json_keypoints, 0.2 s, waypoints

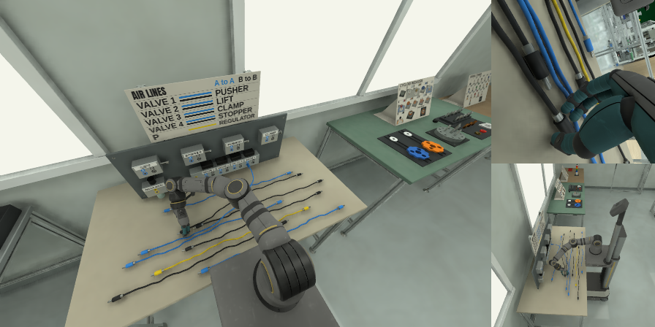R 400 266 14, -13 31 -94, -99 -14 9, 23, tips 12 21 104, 20 57 105, 6 57 105. Base. Camera 14 127 760, 64 -28 -72, -40 -92 0
{"arm": {"points": [415.3, 229.5, 127.2, 420.7, 269.2, 12.1, 378.6, 263.1, 15.9], "thumb": [12.4, 21.4, 104.1], "index": [20.3, 56.5, 105.1], "middle": [5.8, 57.0, 105.0]}, "base": [0.0, 0.0, 0.000]}

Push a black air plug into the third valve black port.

{"arm": {"points": [414.2, 229.5, 125.9, 416.4, 268.8, 11.2, 382.2, 264.1, 14.2], "thumb": [12.5, 25.3, 104.1], "index": [20.3, 52.9, 105.1], "middle": [5.8, 52.3, 105.0]}, "base": [-0.1, 1.0, 0.000]}
